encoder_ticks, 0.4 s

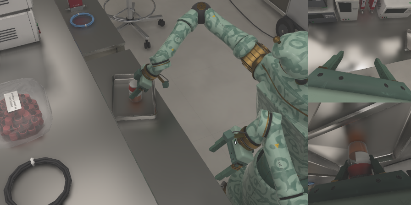R joints -26 106 30 113 -139 69 -125, 564 -468 49, 50 -26 -82, 45 89 -1, 55. L joints 103 32 -54 126 123 -135 113, 506 95 223, 54 -21 -82, -36 -93 0, 93. Torso joints 172. Camera 941 597 1170, -28 -63 -73, -91 42 -1
1747,3257,2392,3339,472,2833,629,55,3216,2409,1435,3483,3449,507,3336,93,172

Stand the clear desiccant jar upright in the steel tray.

1758,3251,2387,3349,465,2841,629,95,3220,2410,1435,3485,3453,507,3338,93,171
